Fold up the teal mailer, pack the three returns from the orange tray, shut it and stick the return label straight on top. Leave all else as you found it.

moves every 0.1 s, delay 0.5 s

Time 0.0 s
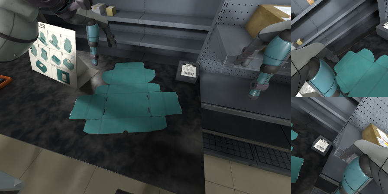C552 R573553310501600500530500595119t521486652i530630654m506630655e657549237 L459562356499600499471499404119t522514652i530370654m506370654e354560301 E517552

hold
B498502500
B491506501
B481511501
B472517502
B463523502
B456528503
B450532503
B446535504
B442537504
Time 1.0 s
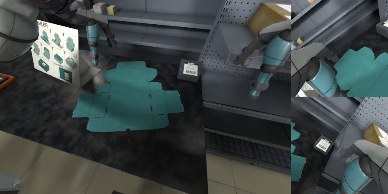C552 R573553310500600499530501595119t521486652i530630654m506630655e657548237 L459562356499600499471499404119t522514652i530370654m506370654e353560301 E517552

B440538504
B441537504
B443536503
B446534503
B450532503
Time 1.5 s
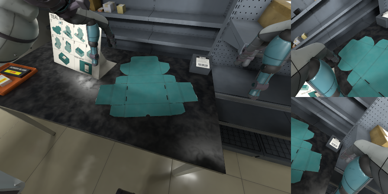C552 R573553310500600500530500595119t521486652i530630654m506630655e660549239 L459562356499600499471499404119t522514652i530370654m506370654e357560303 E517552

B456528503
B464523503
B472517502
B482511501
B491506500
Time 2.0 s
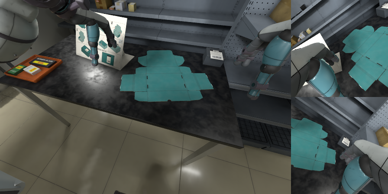C552 R573553311501600500530500595119t521486652i530630654m506630655e658549238 L459562356500600499471499404119t522514652i530370654m506370654e354560301 E517552

hold
hold
hold
hold
hold
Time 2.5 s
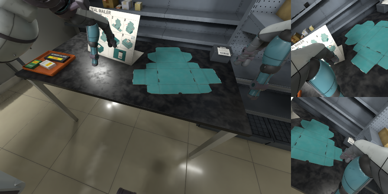C552 R573553311501600500530500595119t521486652i530630654m506630655e658549238 L459562356500600500471500404119t522514652i530370654m506370654e355560302 E517552

hold
hold
hold
R500498500 L500498500
R500494500e498500502 L500494500e502498501
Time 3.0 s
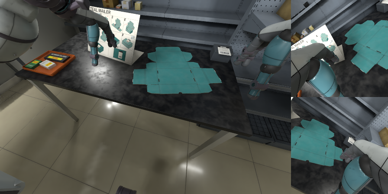C552 R573553311501600500530500595119t521486652i530630654m506630655e657549238 L459562356500600499471499404119t522514652i530370654m506370654e354560301 E517552

R500488500e496498503 L500488500e503495500
R500484499e495493502 L500483499e503490499
R500480499e496488502 L500480499e503485499
R499476499e495485503 L500475500e503482501
R500471500e495482504 L500471500501500500500e505481502
R500471500e496481503 L500471500e505481502
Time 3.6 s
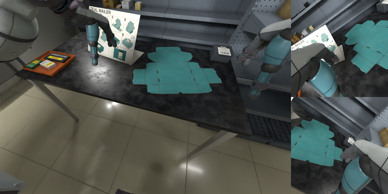C552 R573553311501600500530500595119t521486652i530630654m506630655e657549238 L459561356500600499471499404119t522514652i530370654m506370654e354560301 E517552

R500474500501500500500e496481502 L500474500e504481501
R500478500e497482500 L500478500e502481500
R500481500e498483500 L500481500e501482499
R500481500e497484501 L500481500e502484500
R500480500e497483501 L500480500e502484500
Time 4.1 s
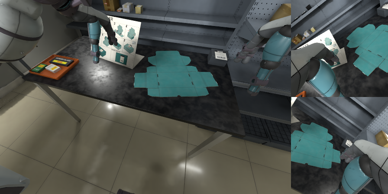C552 R574551313500600500530500595119t521486652i530630654m506630655e655553243 L460560359500600500471500404119t522514652i530370654m506370654e358562305 E517552

R500481500e498483499 L500481500e501483499
R500482500e498483499 L500482500e501483499
R500481500e497483500 L500481500e502483499
R500478500e497481500 L500478500e502481500
R500478500e497481499 L500478500e502480499
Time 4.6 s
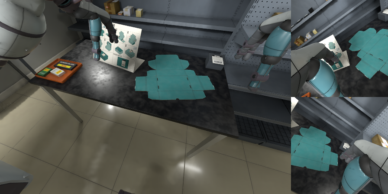C552 R575550316500600501530499595119t521486652i530630654m506630655e655555245 L461559361500600500471500404119t522514652i530370654m506370654e359564307 E517552

R500478500e497480499 L500478500e501479498
R500477500e497479498 L500477500e501478498
R500477500e498478497 L500477500e501478497
R500477500e498478496 L500477500e501477497
R500477500e497478496 L500476500e501477497
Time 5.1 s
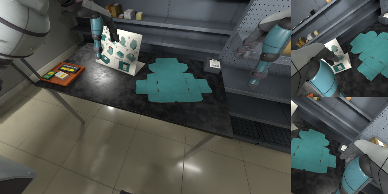C552 R576550318501600501530499595119t521486652i530630654m506630655e654556247 L461559363500600500471500404119t522514652i530370654m506370654e361566310 E517552

R500476499e497478496 L500476500e501477496
R500477500e497477495 L500477500e500477495
R500478500e497478494 L500478500e501478495
R500481500e496481493 L500481500e501479494
R500485500e496483491 L500485500e499480491
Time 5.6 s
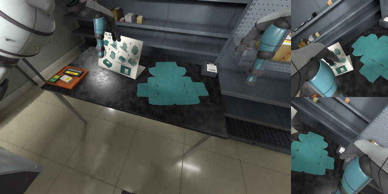C552 R577552322500600501530499595119t521486652i530630654m506630655e654558250 L463560368500600500471500404119t522514652i530370654m506370654e363566312 E517552

R500492501e496488491 L500491500e499485491
R500498501499500500500e496496495 L500497500499500500500e501494495
R501502501e497503500 L500503501
hold
hold
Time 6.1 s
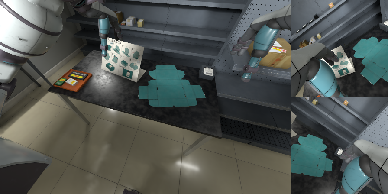C552 R579554327500600501530499595119t521486652i530630654m506630655e654562253 L464563373500600500471500404119t522514652i530370654m506370654e365570316 E517552

hold
hold
E493500
E473500
E448500
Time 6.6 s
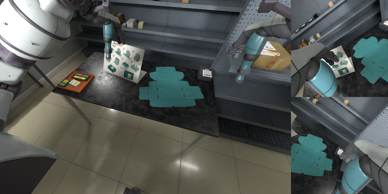C552 R580559331500600499530501595119t521486652i530630654m506630655e654566254 L465568377500600499471499404119t522514652i530370654m506370654e366573317 E517552

E432500
E438500
hold
hold
hold
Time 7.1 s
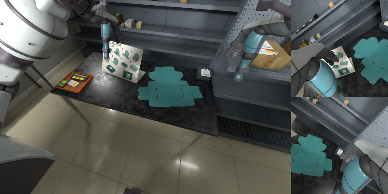C552 R577559333500600500527500596119t521486652i530630654m506630655e653566258 L461567376500600499473499404119t522514652i530370654m506370654e364573313 E516552

hold
hold
hold
hold
Lt504498501i500498499
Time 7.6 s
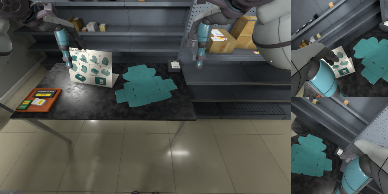C552 R548559350501600500501500600119t521486652i530630654m506630655e640566297 L425567360500600499499499400119t522514652i530370654m506370654e347573275 E500552

Lt538475503i502488495m500491499
Lt568438489i504470484m500478495
Lt566406464i506463475m500460486
Lt522395444i506468473m501454475
Lt481419452i504482483m501467478
Li502492491
Lt488488494i500500499m500499499
Lt498505507i501506507m500529520
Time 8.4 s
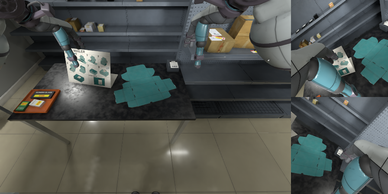C552 R547559350501600500500500600119t521486652i530630654m506630655e640566298 L424567360500600499500499400110t564487653i532355647m506359653e347573273 E500552

Lt492513516i502519516m500589525
Lt480519519i503525518m501626479
Lt468520515i502522515m501598435
Lt470511507i501514508m501542437
Lt478505501
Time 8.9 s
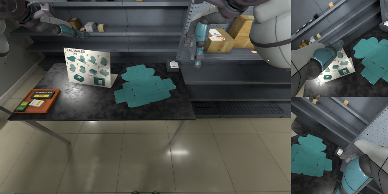C552 R547559350501600500500500600119t521486652i530630654m506630655e640566298 L424567360500600499500499400036t577375594i538326623m507312628e347573273 E500552

Lt484505498i500505502m500501491
Lt497507493i499507503m500499493
R500507507500499500500t500503501i500497501m500497500e505496496 L501507503500501500500t499510500
R501522521499498500500t500506501i500494501m500493500e514488488 L502522510501504500500t499506500
R502535534498497500500t500509501i500491501m500491500e515488486 L503535516502506500500
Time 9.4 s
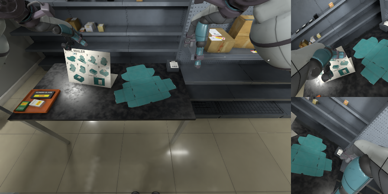C552 R547559350501600500500500600119t521486652i530630654m506630655e640566298 L424567360500600499500499400000t560398619i541355646m508451593e347573273 E500552

R503539539498496500500t500510500i500491500m500490500e508500490 L503539519502507499500
R503540540499496500500t500510500i500491500m500490500e500513495 L503540519502507499500
R502540539499496500500t500510500i500490500m500489500e497518499 L502540518502507499500
R502540539499496500500t500510500i500490500m500489500e495517501 L503539518503507499500
R503540539499496500500t500511500i500490500m500489500e493519502 L503540518503507499500
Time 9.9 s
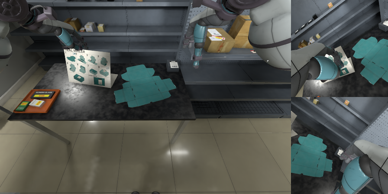C552 R547562353501600499499501600116t521490653i530626655m506627654e642564296 L424571361500600500498500400000t545402617i540363649m507450580e347574273 E500552

R503539539500497501500t500511500i500490500m500490500e488523503 L503539518503507499500
R502541539499497501500i500496500m500498500 L502540518502507499500
R502541539499496500500t500499500i500501500m500499500 L502539518502507499500
R502540539499496500500t500499500i500499500m500498500 L503539519503507500500
R502540539500496500500t500504500i500496500m500498500 L503540518503507500500
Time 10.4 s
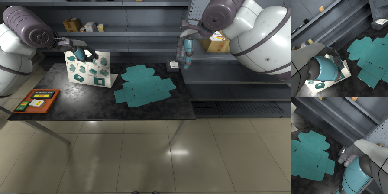C552 R548584375502600494491506599080t522508653i530608655m506608654e641569295 L426593371501600503484503401000t544405617i540364650m507450580e348584267 E500552

R502540539500496500500t501520498i500486499m500494499 L503540518503507499500
R502541538499496500500t500501500i500499500m500499500 L502539518502507499500
R502540538499497500500i500503500 L502539518502507499500
R502540539499497500500e479509513 L502540518502507499500
R502540540500496499500e477507515 L503540518503507499500
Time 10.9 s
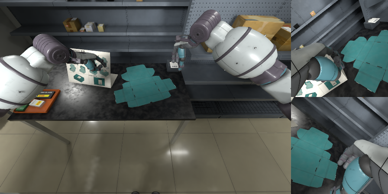C552 R549603392502600491485509598068t522514653i530602655m506602655e635577298 L427612380503600505473506404000t544405617i540364650m507450580e351591266 E500552

R502540539500496499500t500499500 L503538519503507500500
R502540539500496500500 L503539518502507500500
R503540539499497500500 L502539518502507499500
R502540539499497500500 L501539517503507499500
R501542536500497500500 L499540516502505499500
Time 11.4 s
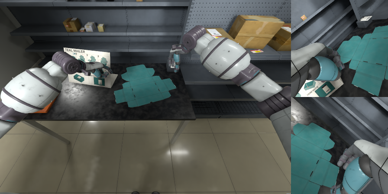C552 R550623412503599488478512597061t521518653i530599655m506599654e625584304 L429632389505600508461509409000t544405617i540364650m507450580e356599266 E500552

R501544532501497499500 L495540516
R501547528 L492539515e512509507
R501549525 L491539514501500500500
R501542519 L491532511
R500523510 L495517506
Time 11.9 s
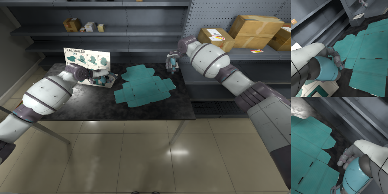C552 R551645434504599485471516594062t521517653i530599655m506599654e605588316 L430655399507599511448513415000t544405617i540364650m507450580e364607270 E500552

L498503502
hold
R501501498500500500500
hold
hold
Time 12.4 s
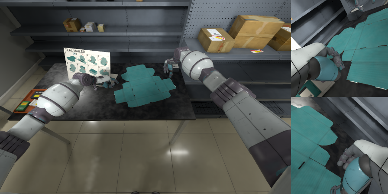C552 R552668446505599484469516594062t521517653i530599655m506599654e586590322 L426674406508599511448514416000t544405617i540364650m507450580e370611273 E500552

hold
R500499500
R500499501
hold
hold
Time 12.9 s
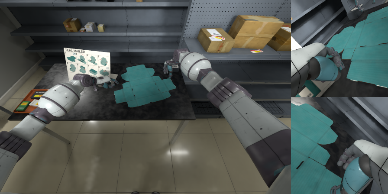C552 R551668446505599485469516594062t521517653i530599655m506599654e586590322 L426674406508599512448514416000t544405617i540364650m507450580e370612274 E500552

hold
hold
R499513500 L499514499
R498526500 L497527499
R496532500 L497533498
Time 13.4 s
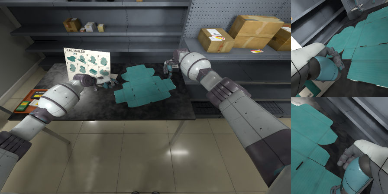C552 R551668447505599485469516594062t521517653i530599655m506599654e586590323 L426673406508599512448514416000t544405617i540364650m507450580e370612274 E500552

R497525501 L498525500
R499518500 L499518500
R500515499 L500514499
R501508500 L500508500
hold
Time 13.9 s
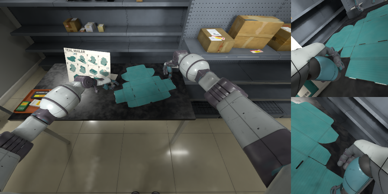C552 R551675446505599485469516594062t521517653i530599655m506599654e580592323 L426681406508599512448514416000t544405617i540364650m507450580e372614273 E500552

hold
hold
Ri500502500
hold
Li501500500
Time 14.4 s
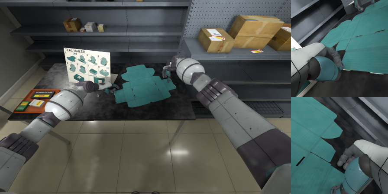C552 R550682447505599485469515594062t521517653i530598655m506599654e576592324 L425688406508599512448514416000t544405617i540364650m507450580e374616273 E500552

R500502499i500503500
L500500501
hold
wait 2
L500502501
Ri501503501 L500504501
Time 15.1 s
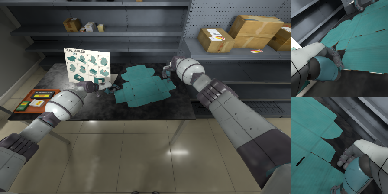C552 R550682447505599486469515594062t521517653i530598654m506599654e576593324 L425688406508599512448514416000t544405617i540364649m507450580e374616273 E500552

Li499500500
L500503500
hold
Li500501501
R500503499 L500502500
R502502495i500503500e512502496 L501502495499499501500i500502501
R503501488e525506491 L503502490i500501500
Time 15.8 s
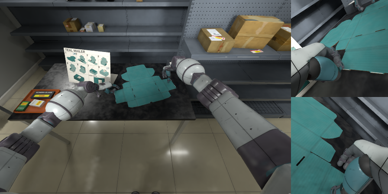C552 R550682447505599486469515594062t521517653i530599655m506599654e576593324 L425689406508599512448515416000t544405617i540363649m507450580e375617273 E500552

R504502479499501500500 L503502486499501501500
R504502472499502500500i500499500 L502502484499503501500i500503501
R504502468499503500500i500498500 L501502484499504500500i500504501
R503502468499503500500i500497499 L500502485499504500500i500505502
R502502469499503500500i500497499 L499502485500504501500
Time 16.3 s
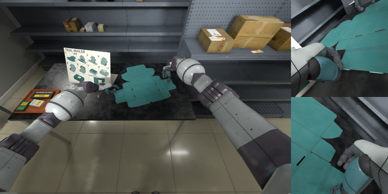C552 R551681445505599486469515594064t521517653i530602655m506599654e582594322 L426689405508599512448515416000t544405617i540362649m507450580e374617271 E500552

R502502469499504500500m500499500 L500502484499504501500i500504502
R503501468498504500500i500499500 L500503484499504500500i500504501
R503501468498503500500 L500503484499504500500
R503502469499503500500e525504481 L500503484499504501500i500504501
R502502469499503500500 L500502484499504501500
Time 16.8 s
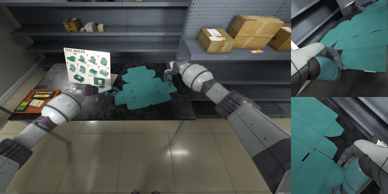C552 R552682431504599486473514595063t521517653i530600654m506600654e601601310 L426689397508599512444515418000t544405617i540363649m507450580e369616266 E500552

R502502469499503501500 L500503484499504500500
R502502469498503501500i500500501 L500503484499504500500
R503502468498504500500 L501503484499504501500i501504502
R503502468499504500500 L500503484499504501500
R503503468499504500500 L500503484499504501500
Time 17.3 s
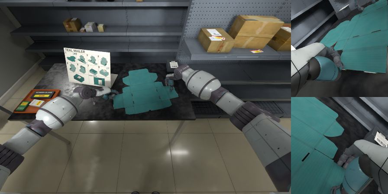C552 R553682417504599486479515597062t521517653i530599654m506599654e612604301 L426689391509599512440515422000t544405617i540364649m507450580e366615262 E500552

R502503469498503500500e518500482 L500503484499504501500i501504501e492493494
R502503469498503500500i500501500 L500503484498504501500
R503503469498503500500 L500503484498504501500
R503503468498503500500 L501503484499504501500
R503503468498503500500 L500503484499504501500
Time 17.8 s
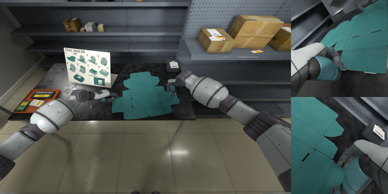C552 R555681400502599486485514598062t521517653i530599655m506599654e625607288 L426689382510599512435515426000t544405617i540364650m507450580e361613256 E500552

R503503468499504500500i499500499 L500503484499504501500
R503503468499504500500 L500503484499504501500
R502503468498503499500e513497483 L500503484499504501500i500503502
R502503468498503499500e513496485 L500503484499504501500
R502503468498503500500i501500501 L499503484499504501500
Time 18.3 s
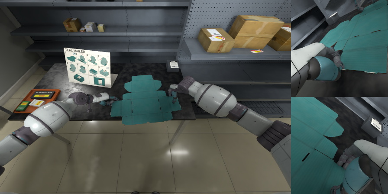C552 R556681385501599486491514599062t521517653i530599655m506600654e633607279 L426689374510599511430515430000t544405617i540364649m507450580e357610252 E500552

R503503470498503500500 L500504485i500503501
R502503480498502500500 L500503490498502501500i500503501
hold
L500503499499501501500i500504501
Ri500498500 Li500505501
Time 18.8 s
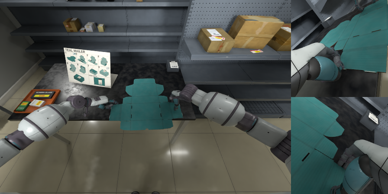C552 R557681369501599486497514599062t521517653i529599654m506599654e640606269 L426689367511599511426515434000t544405617i540363650m507450580e354608248 E500552

Rm499500501 Li500505502
R500503498 L500501500i500506502
R500497498 L500495500
R498491496500501500500 L502489501499502501500
R484489484506503499500 L516488508500508501500
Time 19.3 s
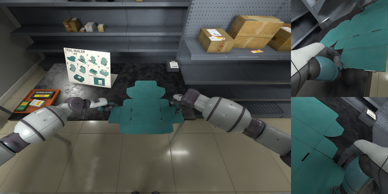C552 R558681363500599485499515599062t521517653i530599655m506599654e642606266 L426689363512599510425515436000t544405617i540362649m507450580e353607246 E500552

R469491468513505499500i500501500m501500499 L532491516500514501500i500498499
R460494457517506499500 L541496520499518500500i500496499
R459494457517507499500e487528477 L541495522500519500500
R457497459516507498500e478533482 L542496522500519500500
R455500461515508497500e468539485 L541496521500518501500
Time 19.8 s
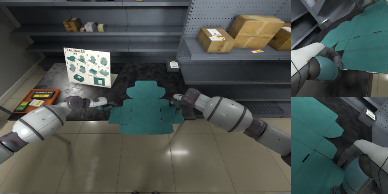C552 R556678360500599488501512599062t521517653i530598655m505599655e642606265 L428685365511599509422515439000t544405617i540368651m507450580e354606248 E500552

R454503461514508496500e460543485 L540499521500518500500
R454503462514509496500e455544485 L539502519500518500500
R454503462514509496500e452542484 L535508516499517500500
R454503462514509497500e449540484 L528510513500514501500
R455503463514508496500e448536484 L516514509500509501500
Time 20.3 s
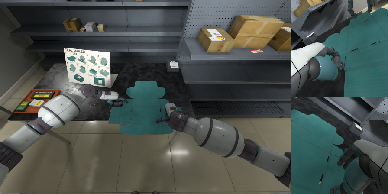C552 R537675343502599515512485598062t521517653i530599655m506599654e637617255 L447683374513599505408514465000t544405617i540364650m507450580e366613264 E500552

R457506465514507496500e450531485 L506516504500505500500
R465512474516505495500e459523488 L500510502500502500500
R474519485518502494500e468518483 L499507500
R482520496517500494500e475514480
R487516504514499495500e480510488
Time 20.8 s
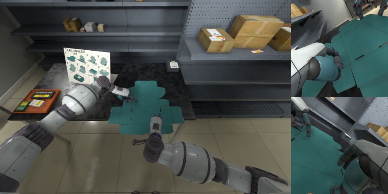C552 R515675325511592537526461588062t521517653i530599655m506599654e615638247 L465686382514599501401514493000t544405617i540364650m507450580e384616284 E500552

R492509515509500496500e487504502 L500505499500500502500i500503501
R497502521506500498500e493500511
R499488518 Li500503501
R500478508
R500463506e504497509 Li499504502
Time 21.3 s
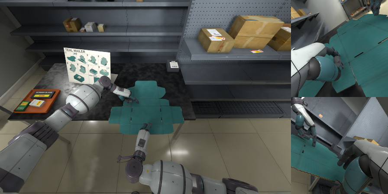C552 R500682318522575563525433570062t521517653i530599655m506599654e594651238 L465688384516599501401516496000t544405617i540362649m507450580e388617287 E500552

R500454511e503496514
R500450520498500501500t500501500e500496519
R500450525495500501500t501502500e496496521 Li500504501
R500451531494500502500t501503500e493496526
R500453535494500503500t502504500e485499519
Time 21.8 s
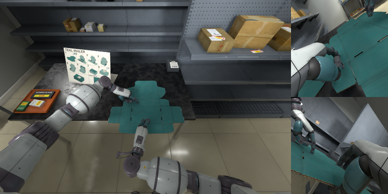C552 R499676324524571566524429567063t521516653i530599655m506599654e592651242 L465689383516599500401516496000t544405617i540362649m507450580e388618287 E500552

R501458540494501503500e479503513 Li501505502
R501461542494500502500t502504500
R501464545494500502500t502504500
R501470542496500502500e486491533
R500491514499500501500t501504500
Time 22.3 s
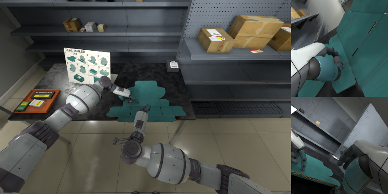C552 R500649337521577561526436572064t520515653i530599655m506599654e590648253 L465688383516599500401516496000t544405617i540363649m507450580e388618287 E500552

R500513482503500499500 Li500506502
R500525462505500498500e513508470 Li499506503
R500527461505500498500e514506471
R500531467503500499500t500501500e512505473
R500537473e510505473
